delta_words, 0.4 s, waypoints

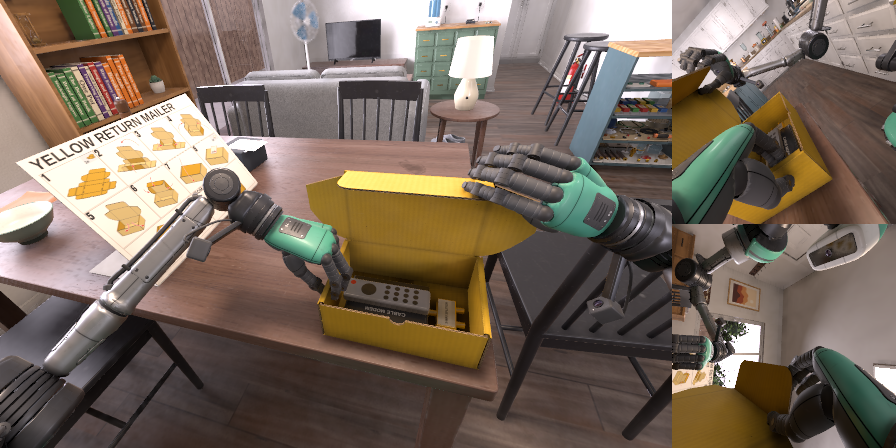R 168 209 335, -73 0 69, -54 -61 -58, 35, tips 15 22 125, 21 72 125, 4 72 125, -13 72 122, -28 75 109. L -43 373 324, 24 97 -6, -92 25 29, 3, tips 14 -39 123, 20 -57 125, 5 -57 125, -10 -43 56, -22 -41 51. Base. Head 18 22. Camera 1187, -5 60 80, 100 8 0

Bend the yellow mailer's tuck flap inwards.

R left 2 down 12 away 3 tipaway 11 cw 3 tipright 12 close 1t499501499i501496499m500499500r500496500l500495500 L right 2 down 13 away 1 tipnear 1 close 3t506466481i499520491m499519490r500500500l500500500 B500500500
